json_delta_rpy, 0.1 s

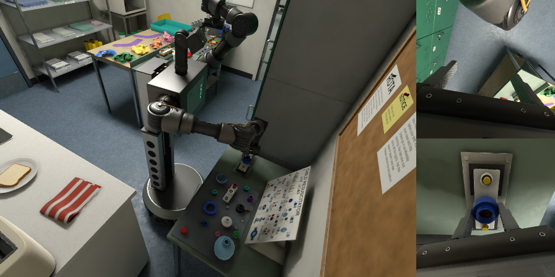R 497 42 805, 0 0 -100, -99 -12 0, 48. L 75 380 1361, -6 14 -99, -99 -12 4, 110. Base. Camera 484 -893 1807, -19 69 -69, 93 35 9

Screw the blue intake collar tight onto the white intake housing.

{"right": {"rotation": {"roll": 0.0, "pitch": 0.0, "yaw": -11.3}, "grip": 0.35}}
